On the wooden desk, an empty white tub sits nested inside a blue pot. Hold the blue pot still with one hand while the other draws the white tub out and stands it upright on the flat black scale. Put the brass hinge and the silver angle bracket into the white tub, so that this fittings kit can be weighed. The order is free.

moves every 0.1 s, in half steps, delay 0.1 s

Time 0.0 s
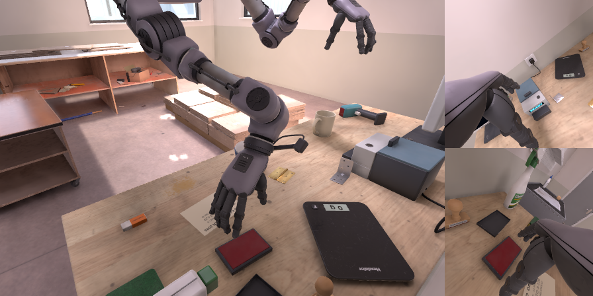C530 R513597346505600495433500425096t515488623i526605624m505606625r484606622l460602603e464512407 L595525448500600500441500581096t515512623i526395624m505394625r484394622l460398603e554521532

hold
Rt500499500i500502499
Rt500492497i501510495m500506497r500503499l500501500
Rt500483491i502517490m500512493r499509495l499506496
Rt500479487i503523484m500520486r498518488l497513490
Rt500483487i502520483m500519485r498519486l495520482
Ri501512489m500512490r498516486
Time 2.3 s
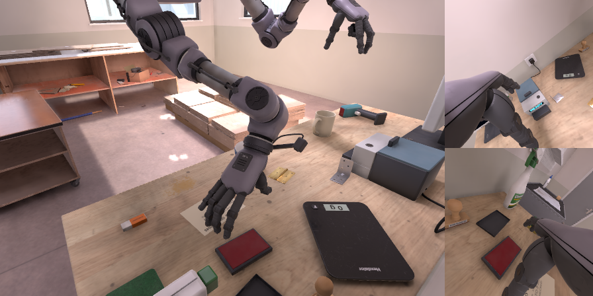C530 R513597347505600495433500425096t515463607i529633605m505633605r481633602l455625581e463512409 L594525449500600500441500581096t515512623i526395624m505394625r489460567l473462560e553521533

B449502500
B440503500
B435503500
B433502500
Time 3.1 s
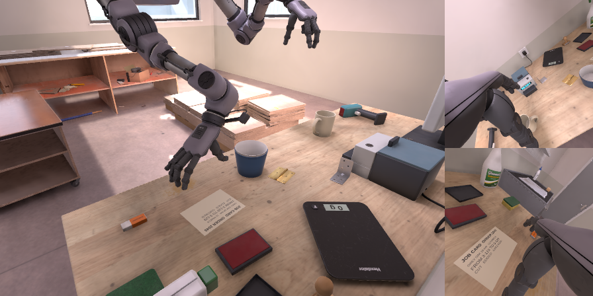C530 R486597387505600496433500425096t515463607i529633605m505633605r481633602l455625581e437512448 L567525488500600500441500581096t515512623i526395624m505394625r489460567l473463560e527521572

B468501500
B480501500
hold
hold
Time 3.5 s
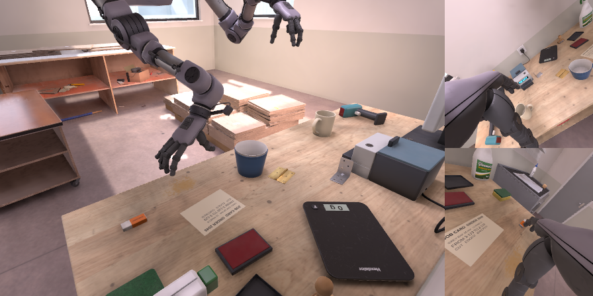C530 R478597399505600495433500425096t515463607i529633605m505633605r481633602l455625581e429512460 L559525501500600500441500581096t515512623i526395624m505394625r489460567l473463560e519521585

hold
hold
hold
hold
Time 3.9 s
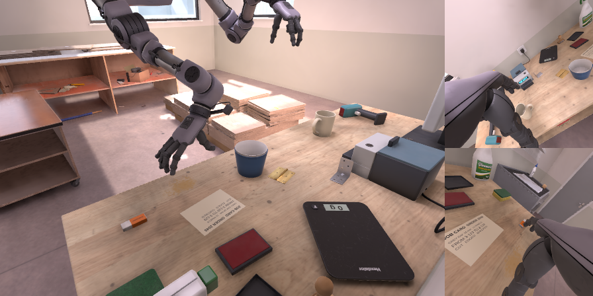C530 R478597399505600495433500425096t515463607i529633605m505633605r481633602l455625581e429512460 L559525501500600500441500581096t515512623i526395624m505394625r489460567l473463560e519521585

hold
hold
R499502496496502499500
R497504490491504497500
R495504485485506492500
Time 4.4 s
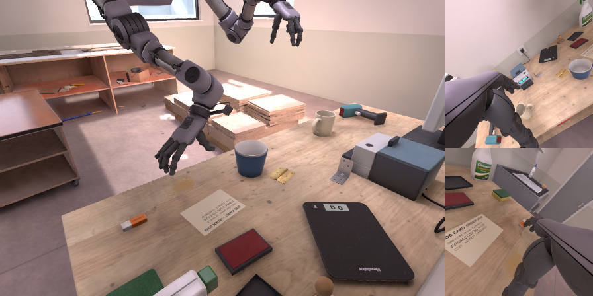C530 R478598399506600494433499426096t515463607i529633605m505633605r481633602l455625581e429512460 L559525501500600500441500581096t515512623i526395624m505394625r489460567l473463560e519521585

R492508482480510490500
R492508475473512488500
R493506471467512483500
R493506471464510480500
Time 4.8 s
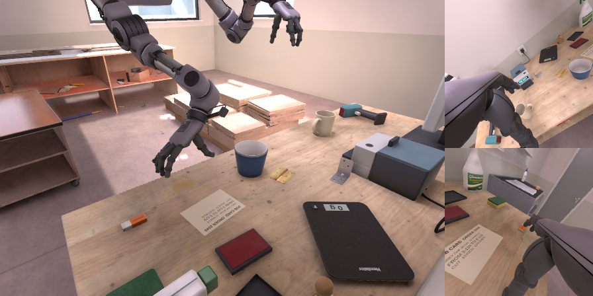C530 R477599394512597477427493431096t515463607i529633605m505633605r481633602l455625581e428513461 L559525501500600500441500581096t515512623i526395624m505394625r489460567l473463560e519521585

R491508473462510474500
R497504472461508470500
R500502475461506464500
R506502479462500460500
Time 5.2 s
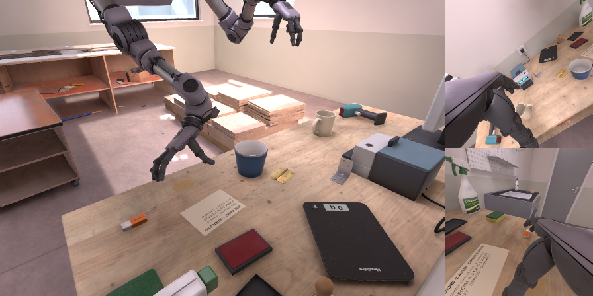C530 R476599387527583452422490439096t515463607i529633605m505633605r481633602l455625581e426517464 L559525501500600500441500581096t515512623i526395624m505394625r489460567l473463560e519521585

R520494479462486453500
R543482478466464458500
R560474483471446467500
R568472497476436476500
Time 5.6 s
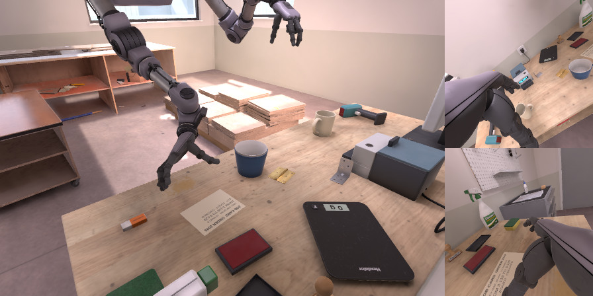C530 R483596382558557442431496428096t515463607i529633605m505633605r481633602l455625581e422522469 L559525501500600500441500581096t515512623i526395624m505394625r489460567l473463560e519521585

R566476517482432483500
R558480532490432489500
R552472530494436489500
R544456519500442485500
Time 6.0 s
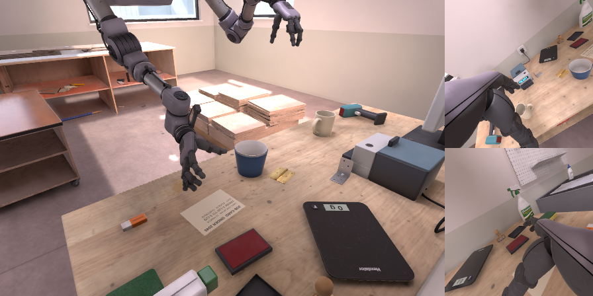C530 R498591387585544471471494405096t515463607i529633605m505633605r481633602l455625581e417527472 L559525501500600500441500581096t515512623i526395624m505394625r489460567l473463560e519521585

R538446515503444484500
R531440517506446486500
R522442522505448488500
R510446526503452491500
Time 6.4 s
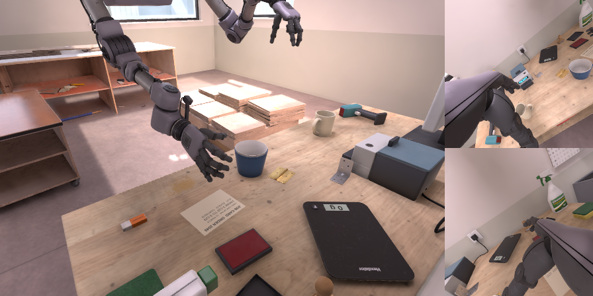C530 R505580392593535507509497400096t515463607i529633605m505633605r481633602l455625581e413528469 L559525501500600500441500581096t515512623i526395624m505394625r489460567l473463560e519521585

R501450529502454493500
R495456531503458495500
R493462532503462497500
R490468526502468499500
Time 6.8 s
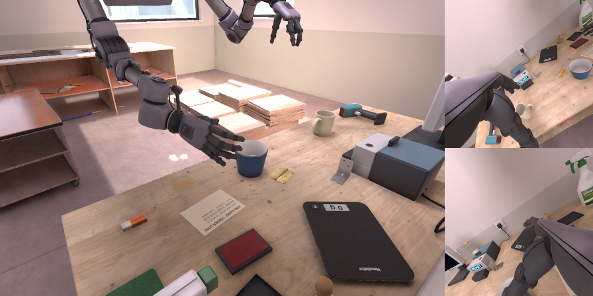C530 R505571399588531537539499408096t515463607i529633605m505633605r481633602l455625581e409529466 L559525501500600500441500581096t515512623i526395624m505394625r489460567l473463560e519521585

R488474523502472499500
R487480519502476499500
R488484516500482500500
R493488511500488500500
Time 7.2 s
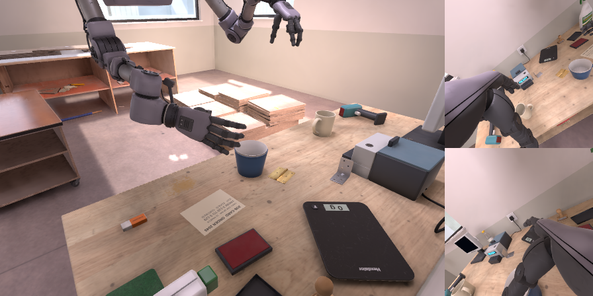C530 R503566405579531553556500417096t515463607i529633605m505633605r481633602l455625581e406528463 L559525501500600500441500581096t515512623i526395624m505394625r489460567l473463560e519521585

hold
R498498501500498500500
hold
hold
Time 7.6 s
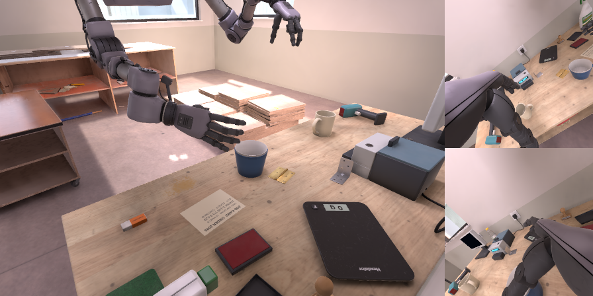C530 R502565406577531556559500419096t515463607i529633605m505633605r481633602l455625581e406528463 L559525501500600500441500581096t515512623i526395624m505394625r489460567l473463560e519521585

hold
R502500499t500502502i499496504m500498503r500497503l501497504 L493506483500508500500t500497501i500502501m500503500
Rt500504502i499494505m500495505r501495505l501496506 L481512462500516500500t500494501i499506501m500506500
R501500497l501496505 L470518434500526500500t500491501i499509501m500509500
Rt500502501i500497502m500499500r500497503 L460522416500536500500t500490500i499510500m500510500
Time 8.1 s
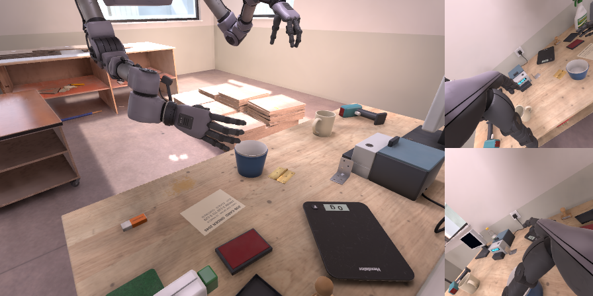C530 R502565406577531556559500419096t515464608i529629608m505631608r481630604l456623585e406528463 L558526498500600500445500584096t515509624i526398625m505397625r489460567l473463560e516525579

Rm500498502 L454528403500542500500t500490500i499509500m500511500
L450530396500544500500t500490500i499509500m500511500
L450530396500546500500i499510500m500511500
L452528396500546500500t500494500i500504500m500505500
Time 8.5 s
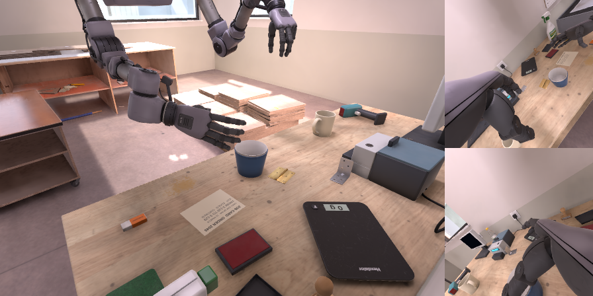C530 R502565406577531556559500419096t515467610i528626610m505628611r482627607l456619589e406528463 L549532478500600500471500596071t515496624i524411626m505411625r489460567l473463560e502533550

L452530396500546500500t500495500i500504500m500503500
R500500500501498502500 L451530394499546498500t500491500i500503500m500504500r500500499l500500499
L451530394499546498500t500499500i500501500m500501500l500500499
R500500500500500500500 L452528396500544500500t500497500i500502500m500502500
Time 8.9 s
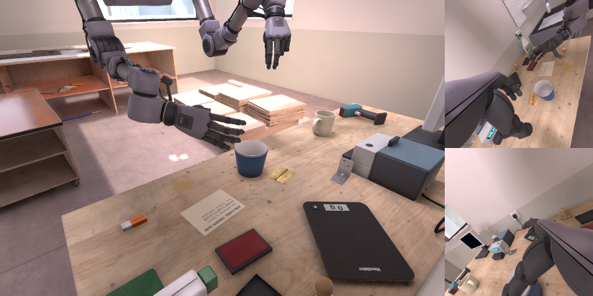C530 R502565406577531556559500419096t515467610i528626610m505627611r482627607l456619589e406528462 L539538457500600500504500600056t515488624i524417626m505418625r489460566l473463559e492530528

R500500500 L455528405500540500500t500502500i500500499m500499500l500500501
L461524418498536501500
L472518438498528501500i500499500
L483510461497516499500
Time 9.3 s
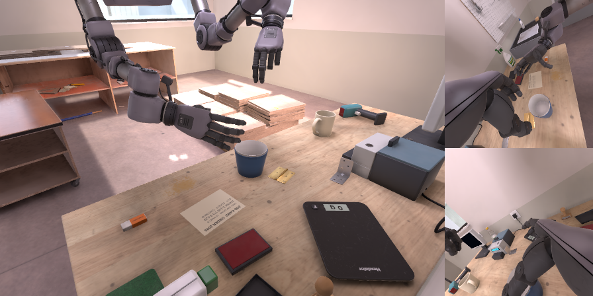C530 R502565406577531556559500419096t515467610i528626610m505627611r482627607l456619589e406528463 L529544437500600501533499594055t515488624i524418625m505418625r489460566l473463560e488521513

L489506480497508499500
hold
L502500499500500500500
hold
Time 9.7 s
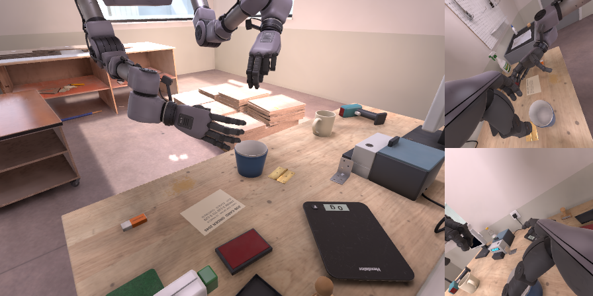C530 R502565406577531556559500419096t515467610i528626610m505627611r482627607l456619589e406528462 L526545431500600500541500591056t515488624i524418625m505418625r489460566l473463560e488518509

hold
L501500502
R500508500e500506500 L501506502e500508500
R500520500e500520500 L500520500e500520500
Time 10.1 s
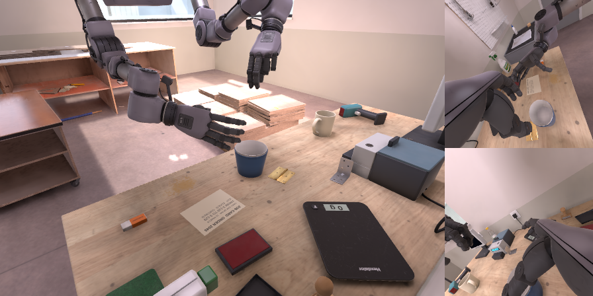C530 R502565406577531556559500419096t515467610i528626610m505627611r482627607l456619589e406528462 L527546431500600500541500591056t515488624i524418625m505418625r489460566l473463560e488518509

R500534500e500536500 L500534500e500534500
R500546500e501542497 L500546500e500544500
R500556500e503542495 L500556500e499548503
R500552500e501542496 L500552500e499546503
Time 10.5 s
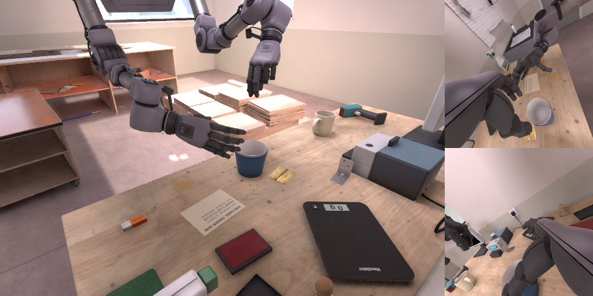C530 R502573406577531556559500419096t515467610i528626610m505627611r482627607l456619589e406534462 L527553431500600500541500591056t515488624i524418625m505418625r489460566l473463560e488524509

R500544500e500542500 L500544500e500544500
R500544500e500544500 L500544500e500544500
R500546500e500544500 L500544500e500544500
R500544500e500544500 L500544500e500544500
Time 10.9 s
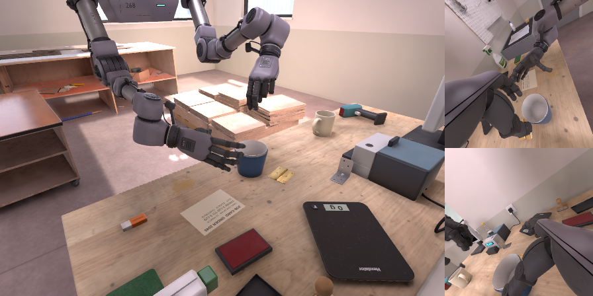C530 R502583406577531556559500419096t515467610i528626610m505627611r482627607l456619589e406543462 L527563431500600500541500591056t515488624i524418625m505418625r489460566l473463560e488534510

R500542500e500544500 L500542500e500544500
R500542500e500544500 L500542500e500544500
R500542500e500544500 L500542500e500544500
R500544500e500546500 L500544500e500544500
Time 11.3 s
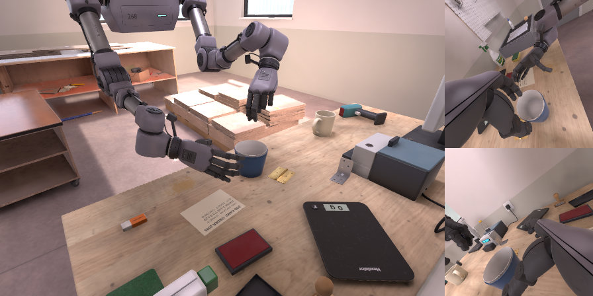C530 R502592406577531556559500419096t515467610i528626610m505627611r482627607l456619589e406552462 L527572431500600500541500591056t515488624i524418625m505418625r489460566l473463560e488543510

R500538500e499546503 L500538500e500544500
R500526500e497544505 L500526500e501538497
R500512500 L500512500
hold
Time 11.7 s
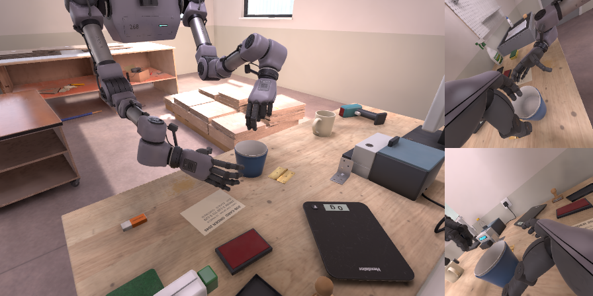C530 R502599406577531556559500419096t515467610i528626610m505627611r482627607l456619589e406561462 L527579431500600500541500591056t515488624i524418625m505418625r489460566l473463560e488552510

hold
hold
hold
R520506510 L502510499t500498500i500502500m500502500
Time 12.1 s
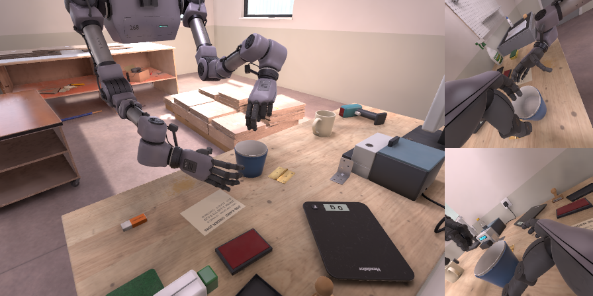C530 R502599406577531556559500419096t515467610i528626610m505627611r482627607l456619589e406562462 L527579431500600500541500591056t515488624i524418625m505418625r489460566l473463560e488552509

R542512520 L503520497t500495500i500505500m500505500
R556514530 L503528497t500495500m500505500
R555514533 L503528495t500495500i500505500m500505500
R551510536 L503526495t500496500i500505500m500505500
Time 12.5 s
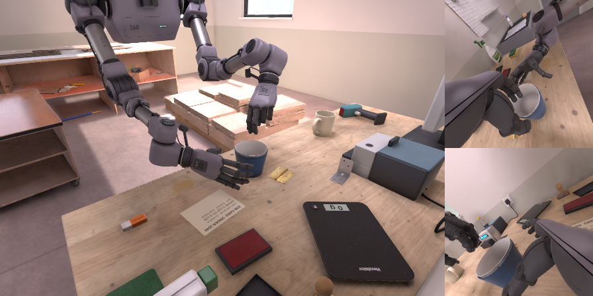C530 R510601410577531556559500419096t515467610i528626610m505627611r482627607l456619589e411560463 L527583431500600500541500591047t515484624i523422625m505422625r489460566l473463560e488552510

R550508537 L503522497t499500500i500501500m500501500
R544506532 L502512499t500492499i500504500m500504499l500500499
R536504526 L500506500t500499500i500501500m500501500
R519504515 Lt500497500i500502500m500502500
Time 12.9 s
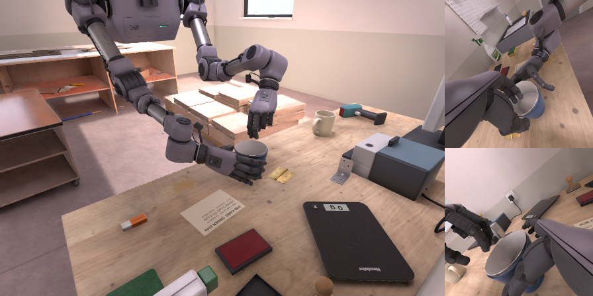C530 R520602417577531556559500419096t515467610i528626610m505627611r482627607l456619589e418557465 L528587430500600500541500591037t515479624i523427625m505427625r489460566l473462559e488553510

R508502506 Lt500502500i500499500m500499500
Lt500501500l500500501
hold
Rt500502501i500499501m500498501r500498502l501498502
Rt500504505i499495504m500495504r501494505l501495505 Li500501500
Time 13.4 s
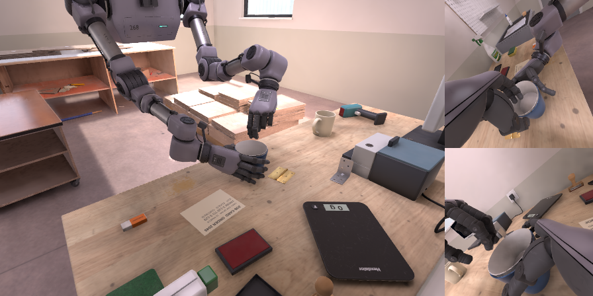C530 R522603419577531556559500419096t515467610i528626610m505627611r482627607l456619589e420556465 L527587430500600500541500591038t515480624i523426625m505426625r489460566l473463560e488553510

Rt500508507i499492506m500492506r501491507l502493507
Rt500511507i499490508m500490508r501490507l502492506
Rt500511506i499490508m500489508r501490507l502491507
Rt500506503i499489507m500489507r501489506l502491506
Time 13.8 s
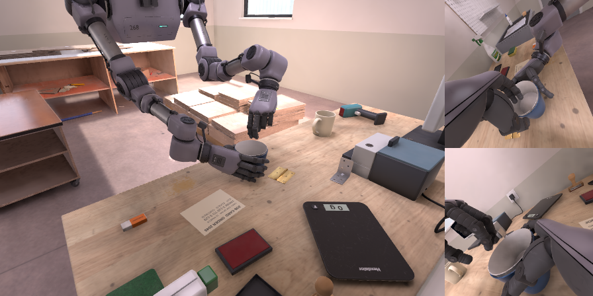C530 R522603419577531556559500419096t515475616i527619616m505619618r483618615l458610598e420556465 L528587430500600500541500591038t515480624i523427625m505426625r489460566l473463560e488553510

Rt500492496i499489506m500489505r501489505
Rt500491495i500497501m500500499r501494503
Rt500497498i500498500m500502498
Rt499503501i500496501m500500499r500498500
